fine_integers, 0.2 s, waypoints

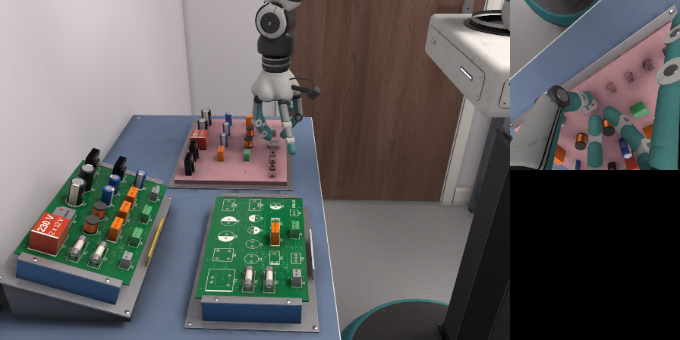R 463 -118 46, 0 1 -100, 100 1 0, 21, tips 0 -19 147, 111 -36 131, 11 15 146, -11 15 146, -113 -37 129. Base. Camera 455 846 516, 5 -86 -51, -100 -5 -1
46323,-11844,4638,-22087,-22227,-100,2083,0,-1854,14660,11121,-3612,13074,1111,1464,14623,-1059,1498,14642,-11276,-3690,12902,0,0,0

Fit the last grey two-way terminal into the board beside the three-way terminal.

46667,-16775,4161,-22182,-22227,-22,2138,0,-1863,14661,11366,-3729,12823,1149,1489,14623,-1084,1546,14653,-11307,-3692,12951,-7,-21,0
